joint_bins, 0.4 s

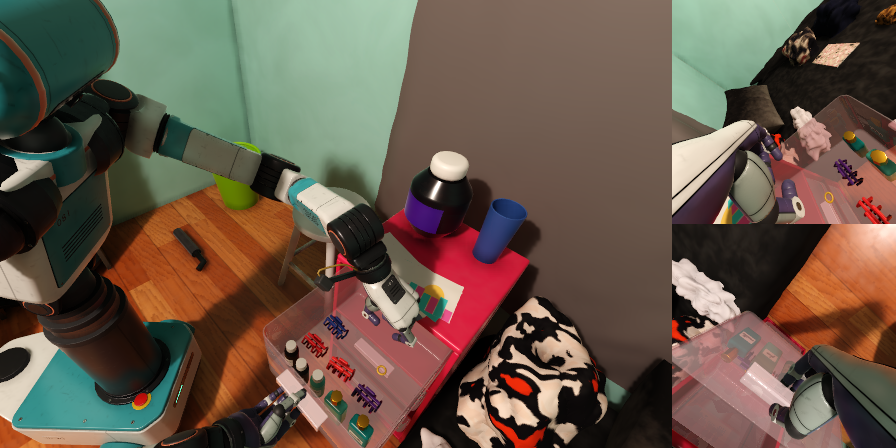R joints 1 26 4 120 59 -57 138, 512 -183 245, 71 71 1, 1 0 -100, 9, tips 15 32 122, 21 59 122, 3 53 123, -12 56 120, -28 61 108. L joints 80 9 -61 82 42 -76 18, 668 -93 348, 2 10 -100, -76 65 5, 13, tips 18 -26 104, 17 -70 106, 6 -36 86, -9 -31 78, -18 -32 70. Torso joints 124. Camera 548 -412 904, 3 74 -67, 100 1 5

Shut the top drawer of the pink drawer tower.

149 118 112 119 110 123 139 0 128 128 128 128 128 128 128 128 128 128 128 128 128 131 128 121 136 130 148 119 128 141 34 128 128 128 128 128 128 128 128 128 128 128 128 128 128 128 128
